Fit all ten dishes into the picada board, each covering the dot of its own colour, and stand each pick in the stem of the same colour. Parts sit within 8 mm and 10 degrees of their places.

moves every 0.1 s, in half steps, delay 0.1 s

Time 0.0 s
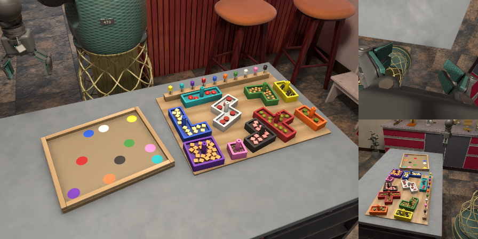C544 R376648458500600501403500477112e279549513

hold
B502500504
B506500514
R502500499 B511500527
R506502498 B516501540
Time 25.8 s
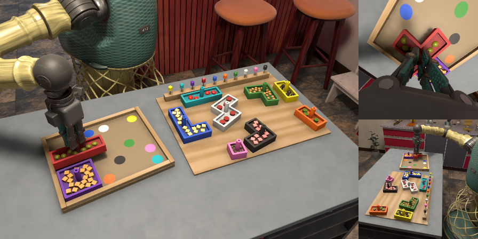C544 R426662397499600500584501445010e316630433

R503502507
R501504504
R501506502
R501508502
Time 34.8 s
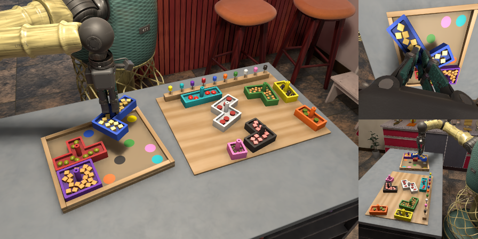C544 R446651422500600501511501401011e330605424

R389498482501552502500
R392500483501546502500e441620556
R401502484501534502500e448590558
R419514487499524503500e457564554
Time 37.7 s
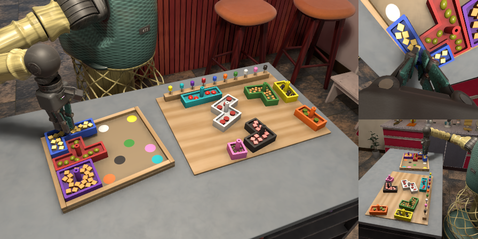C544 R412667416499600500467500406011e303645448

R501508502
R501508502
R501508502
R501506502
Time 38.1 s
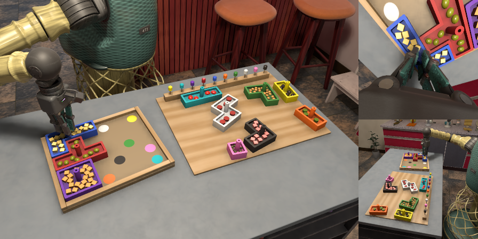C544 R412669416499600500467500406011e303645448

R500502500
R500500500
hold
hold
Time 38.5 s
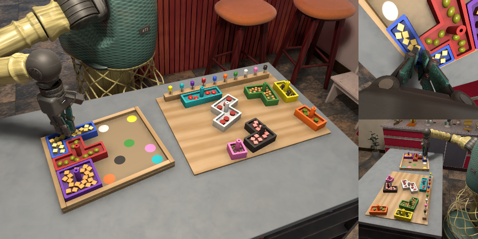C544 R412670416499600500467500406011e302646449

R503500501500500500521
hold
R501500502
hold
hold
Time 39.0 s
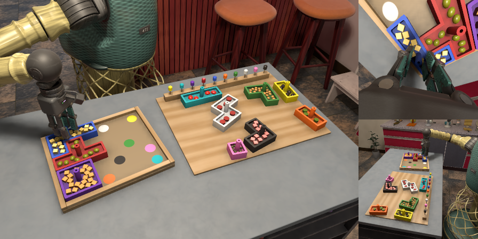C544 R412670416499600500467500406032e302646449

hold
hold
hold
R501486502
R503468501
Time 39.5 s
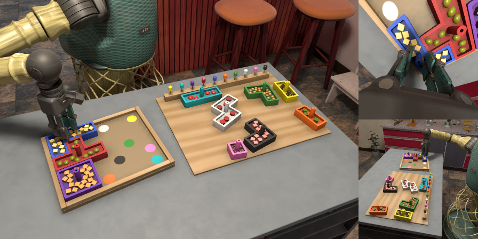C544 R412670416499600500467500406032e302646449

R510448504
R523438508500498500500
R548450513500496500500
R575474520501494502500
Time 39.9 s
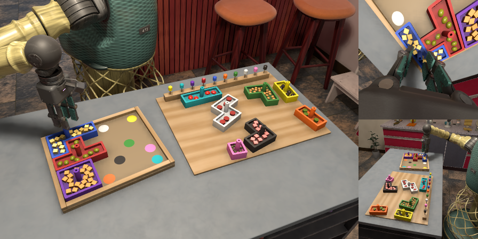C544 R416659417500600500468500405032e305642445

R604492528501490502500
R623498533500486500500
R629500537499484498500
R629500537501482497500
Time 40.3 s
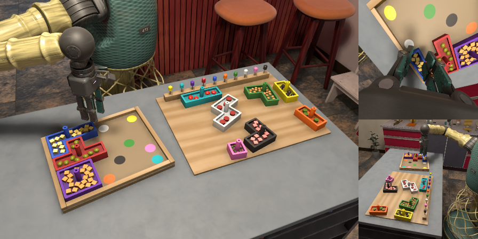C544 R438657423498600500476499403032e319624430

R628500535501482497500
R628500535501482497500
R631500536499480498500
R634500539501480497500
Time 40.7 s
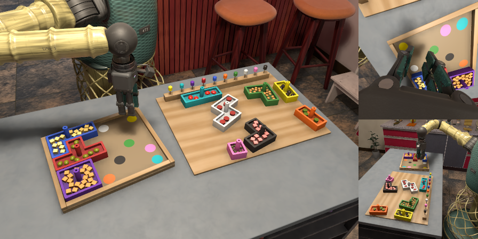C544 R465657430498600500489500401032e343601416

R634500539501480497500
R633500537501480497500e645442474
R633500537501480497500e648456482
R633500537501482497500e644464490
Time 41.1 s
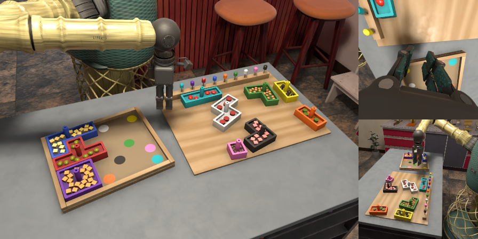C544 R493657438498600500503500400032e375585409

R633500537499482498500e644472499
R633500537499480498500e642478506
R631500538501482497500e636484512
R629500537500486496500e630490517
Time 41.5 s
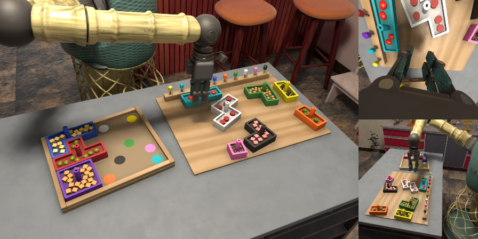C544 R521658446497600500517501401032e407578409

R609508530499492496500e608498517
R584518522499496498500e583506514
R552524512
R524530506
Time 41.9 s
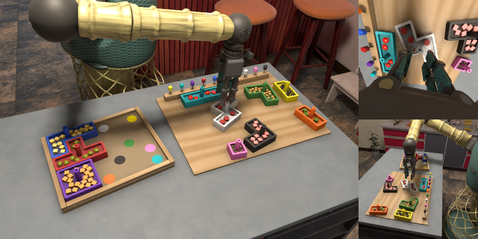C544 R542660452498600500522501403032e431577413

R506522500
R499512498
hold
hold
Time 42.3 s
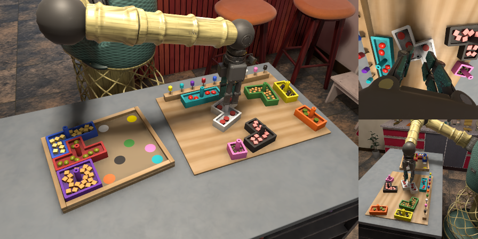C544 R544664452499600500522500403032e435578413

hold
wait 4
R498512501
R498524501
R500532500502498499500e501520493
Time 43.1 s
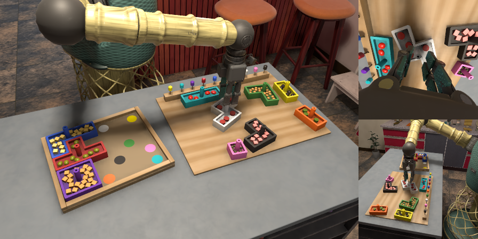C544 R543665452499600500522500403032e435579413

R500532500e501522493
R500524500e503514497
R500512500e501508497
hold
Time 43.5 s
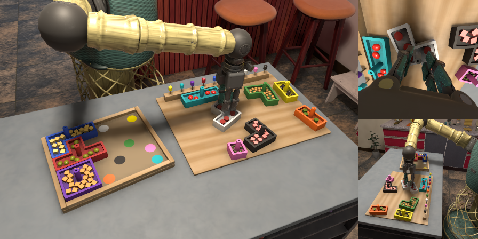C544 R543672452499600501523501403032e435582412

hold
hold
R501500502500500500474
hold
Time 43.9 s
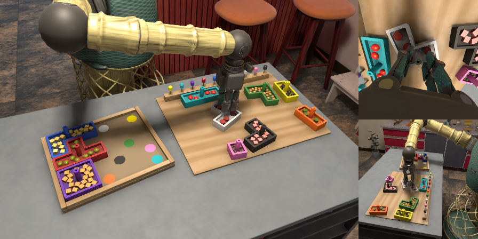C544 R543672452499600501523501403032e435583412

hold
hold
hold
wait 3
R500486500
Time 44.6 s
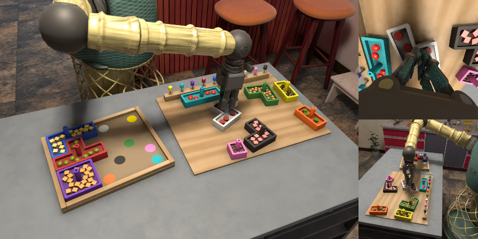C544 R543672452499600501523501403010e435583412

R498472501
R488456498
R474446493e465480499
R452448487498504501500e441480493
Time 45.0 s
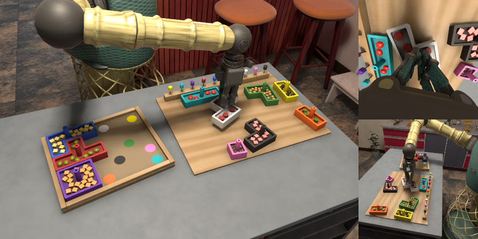C544 R542666452499600501523501403010e433580412

R428458481500506500500e422490488
R404468476500506500500e395494486
R387476470500508500500e379498488
R377484467501512502500e369510490
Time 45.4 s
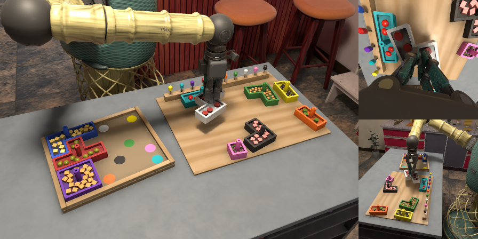C544 R525658447500600500519500402010e417577410

R373490467501512502500e364520494
R370496466501512502500e360530500
R372496465501512502500e358536505
R373498467501512502500e361546513
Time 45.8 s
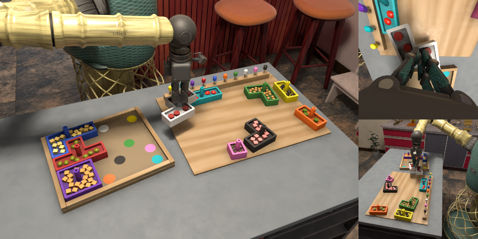C544 R498656440500600501511501401010e387581408

R373498467501512502500e357554520
R371500468499512503500e358564529
R370500466499512503500e360574537
R373504467501512502500e367584545
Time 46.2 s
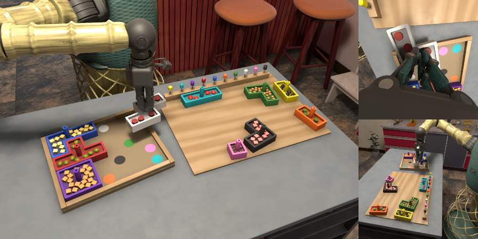C544 R471656433500600501502501400010e356593412

R380508468501510502500
R395512475501506502500
R417514481499504503500
R447516487
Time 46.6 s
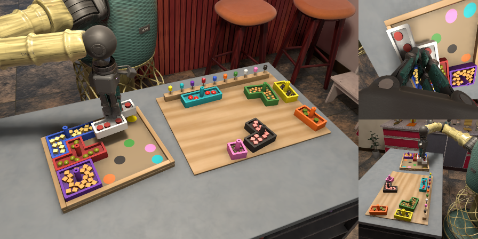C544 R447659426500600501496501400010e330612422

R471514492
R486510497
R496504500
hold
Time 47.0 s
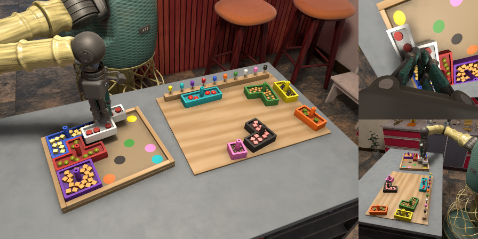C544 R441662425499600501495501400010e323619427

hold
hold
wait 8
R501498502
R501500502502500499500
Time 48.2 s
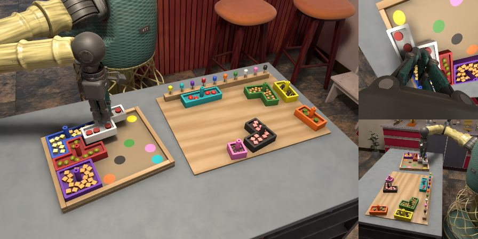C544 R441662425499600501495501400010e323619427

R501504502
R501506502
R501508502
R501508502
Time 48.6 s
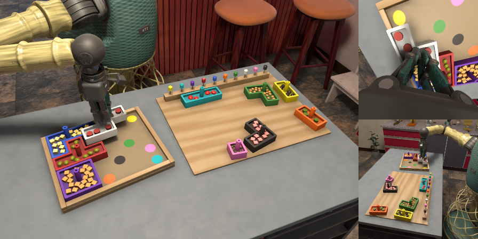C544 R441663425499600502495502400010e322620427

R498508501
R498508501
R501508502
R501508502
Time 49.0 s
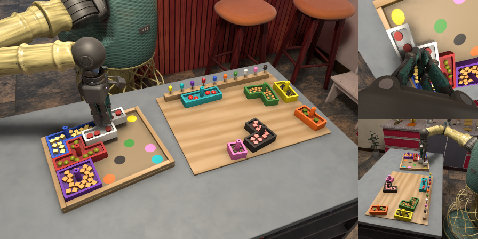C544 R441665425499600502495502400010e322620428

R501508502500498500500
R499508503
R500508500
R500508500
